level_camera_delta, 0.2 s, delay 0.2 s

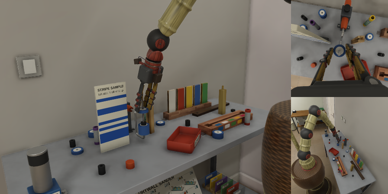R -23 278 929, -24 94 24, 68 -1 73, 46. Camera 442, -1 25 97, 100 4 0

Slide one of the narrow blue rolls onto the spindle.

R500543500500500500494
